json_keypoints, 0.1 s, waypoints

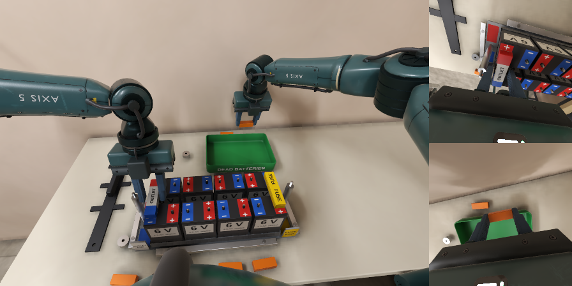R 638 -222 87, 24 0 -97, -8 -100 -2, 49. L 365 77 124, -24 2 -97, -9 -100 0, 32. Base. Head -10 42. Camera 112 -15 485, 73 -13 -67, -17 -98 0
{"right": {"points": [609.7, -221.5, 203.4, 640.9, -187.2, 87.5, 635.6, -256.3, 86.3]}, "left": {"points": [393.6, 74.1, 240.1, 363.0, 50.4, 123.6, 367.7, 102.6, 123.5]}, "base": [0.0, 0.0, 0.000], "head": [-0.175, 0.733]}

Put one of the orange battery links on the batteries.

{"right": {"points": [533.7, -197.6, 233.7, 563.5, -168.1, 117.3, 558.9, -227.8, 116.4]}, "left": {"points": [368.6, 73.0, 281.1, 338.0, 54.9, 163.5, 353.3, 105.1, 163.5]}, "base": [-0.1, 0.0, 0.000]}
